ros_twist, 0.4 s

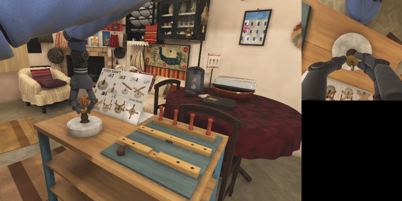R 552 183 117, 1 1 -100, -54 84 1, 25, tips 0 -26 176, 15 17 178, -15 26 178. Base. Camera 188 -628 446, 69 66 -31, 70 -71 5

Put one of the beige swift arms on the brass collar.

twist: {linear: {x: 0.000, y: 0.000, z: 0.000}, angular: {x: 0.00, y: 0.00, z: 0.00}}
gripper: {position: 0.038}
thumb: {thumb_x: 0.000, thumb_y: -0.009, thumb_z: 0.000}
index: {index_x: 0.000, index_y: 0.026, index_z: 0.000}
middle: {middle_x: 0.000, middle_y: 0.007, middle_z: 0.000}
cmd_vel: {linear: {x: 0.000, y: 0.000}, angular: {z: 0.000}}
